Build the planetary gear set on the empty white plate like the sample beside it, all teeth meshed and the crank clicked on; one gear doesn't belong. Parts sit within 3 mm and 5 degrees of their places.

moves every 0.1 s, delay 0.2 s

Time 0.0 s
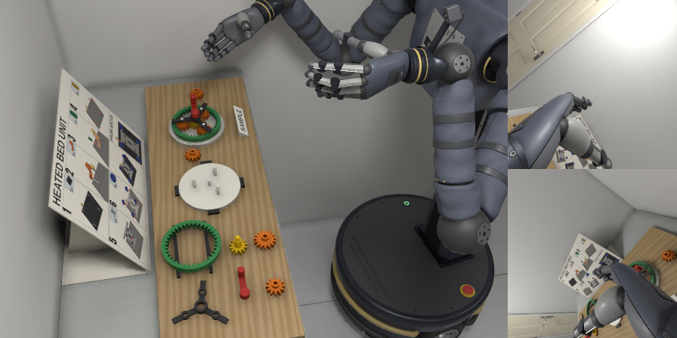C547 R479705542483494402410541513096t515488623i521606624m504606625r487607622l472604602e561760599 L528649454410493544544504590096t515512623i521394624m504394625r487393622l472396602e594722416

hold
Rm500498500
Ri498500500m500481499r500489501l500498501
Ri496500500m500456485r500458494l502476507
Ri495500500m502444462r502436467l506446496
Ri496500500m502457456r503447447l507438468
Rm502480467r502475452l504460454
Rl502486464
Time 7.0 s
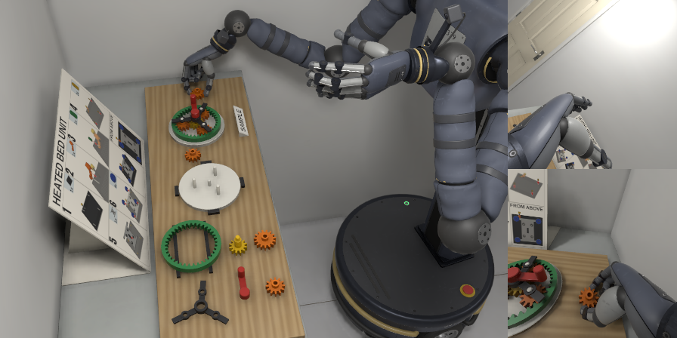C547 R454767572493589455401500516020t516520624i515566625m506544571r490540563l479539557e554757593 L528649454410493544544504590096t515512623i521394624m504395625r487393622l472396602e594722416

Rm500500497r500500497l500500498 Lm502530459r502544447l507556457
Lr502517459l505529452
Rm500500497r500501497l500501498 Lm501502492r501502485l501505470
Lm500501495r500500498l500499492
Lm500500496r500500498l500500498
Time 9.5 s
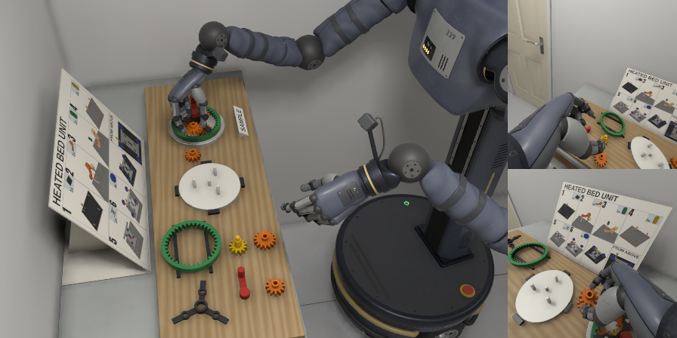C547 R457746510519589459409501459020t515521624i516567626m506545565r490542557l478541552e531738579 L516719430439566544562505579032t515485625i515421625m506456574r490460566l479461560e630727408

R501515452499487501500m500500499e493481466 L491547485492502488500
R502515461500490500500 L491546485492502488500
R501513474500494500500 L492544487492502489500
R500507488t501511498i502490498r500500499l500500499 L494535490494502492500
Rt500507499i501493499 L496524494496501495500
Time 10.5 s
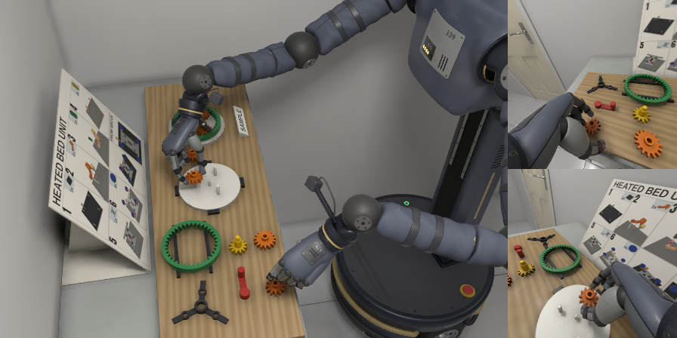C547 R459756482529589465423500437020t515521624i515568626m506545564r490543557l478541552e526725563 L510757418468590531568500573032t515485625i515421626m506456574r490460566l479461560e622730411

R500499500500500500500
hold
R500501501
R499501503
R499501504499501500500
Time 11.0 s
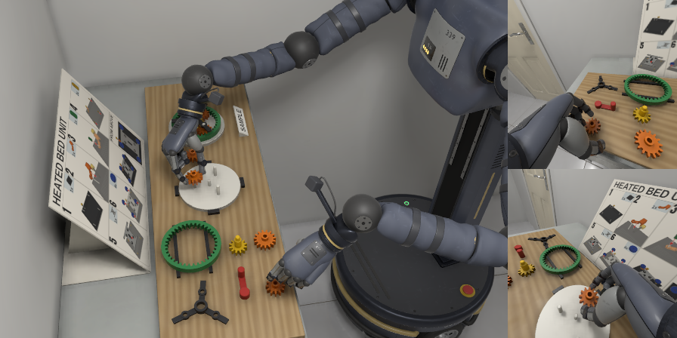C547 R459756482529589465423500436020t515521624i515568626m506545566r490542559l479540553e525725562 L510757418467589531568500573032t515485625i515421626m506456574r490460566l479461560e622730411

R499502503
R500504501
R500504500
R500505500
R500505500
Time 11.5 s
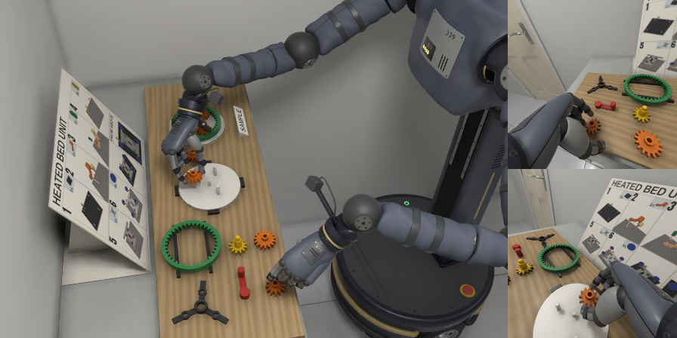C547 R458757483529589464422500437020t515521624i515568626m506545566r490542559l479540553e526726563 L510757418467589530568500573032t515485625i515421626m506456574r490460566l479461560e622730411

R500505500
R500505500
R500505500
R501505500
R501505500
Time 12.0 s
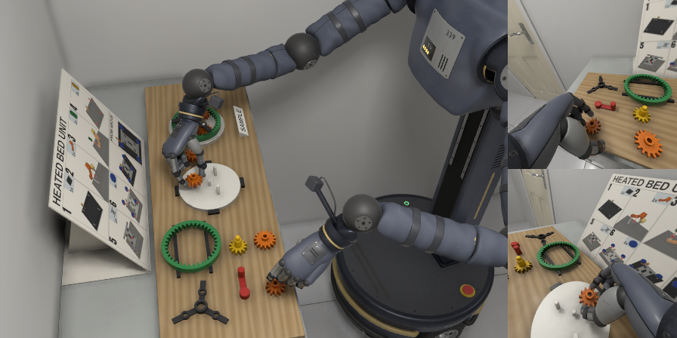C547 R458760483529589464422500437020t515521624i515568626m506545566r490542559l479540553e526727563 L510757418467589531568500573032t515485625i515421626m506456574r490460566l479461560e622730411

R500505500
R500505500
R500505500
R500505501
R500504501
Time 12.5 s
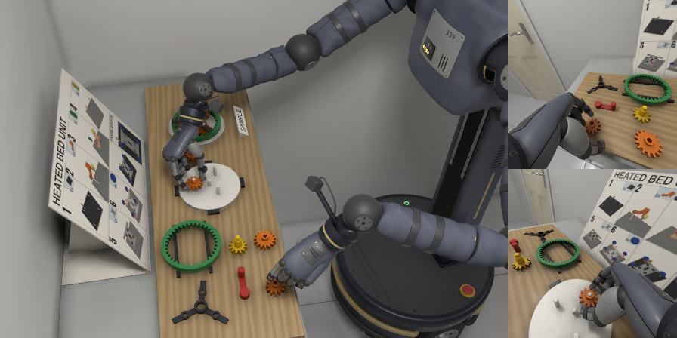C547 R458763483529589464422500437020t515521624i515568626m506545566r490542559l479540553e527727563 L510757418467589531568500573032t515485625i515421626m506456574r490460566l479461560e622730411

R500503500
R500501500
Rt500507499i500494499m500499501l500500501
Rt500506499i500495499
Rt500504499i500497499 L498501497
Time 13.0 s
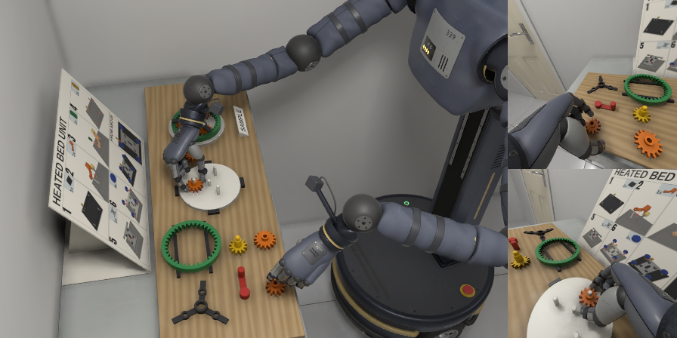C547 R458764483529589464422500437020t515521624i515568626m506545566r490542559l479540553e527728562 L510757418467589530568500573032t515485625i515421626m506456574r490460566l479461560e622730411

Rt500501500i500499500m500501499l500500499 L493506489
Rt500499500i500501500m500501499 L490512485
Rt500497500i500502500 L493518489501501500500
R500496500t500496500i501504500 L497519496t500493500i500505500
R501484501t500494500i501508500m500500501r500500501l500500501 L500517499
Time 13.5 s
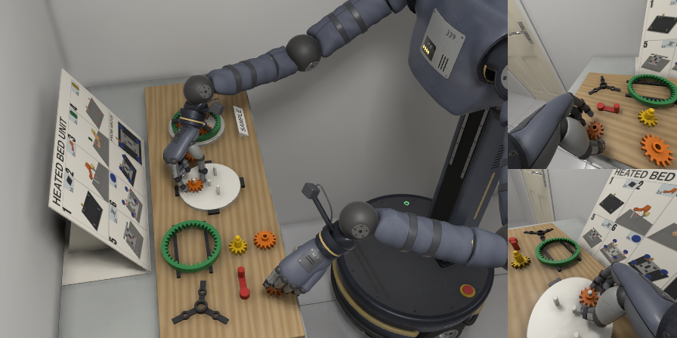C547 R458764483529589464422500437021t515520624i515569626m507544566r490542559l478540553e527728563 L508760414467589531568500573032t515485625i515421626m506456574r490460566l479461560e620731411

R500471504500501500500t500495500i501509500m500499503r500500502 L500512500i500506500
R498464513500505500500i500507500m500499505r500498503l501498503 Lt500495500i500506500
R497463522500509500500t499499500i499504500m500500506r500498503l501498503 Lt500495500i500506500
R496466530500512500500i499501500m500500505r500498503l501498503 Li500506500
R496470534500513500500t500501500m500500504r500500502l500500502e497503530 Lt500498499i500504499
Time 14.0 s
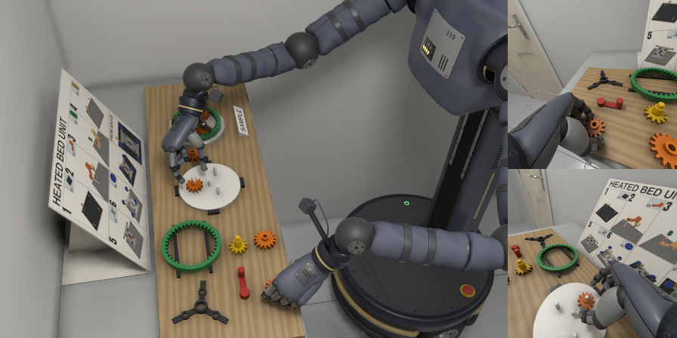C547 R458754485528589464420500439032t515514624i516578626m507544568r490541561l478540554e526727566 L507767413468589532569499572022t515479625i515427626m506456574r490460566l479461560e620733413

R496474536500514499500r500500502e497502531 Lt500494498i501508498m500500499r500500498l500500499
R496480534500513499500r500500502l500500502e500503526 Lt501490497i502511497m500500497r500500497l500500497
R497489527500510500500r500500502 Lt500492499i501507499
R497496518500507500500l501500502 L500500500t500495499i500504499m500500497r500500497
R499501508 Lm500500497r500500497l500500498
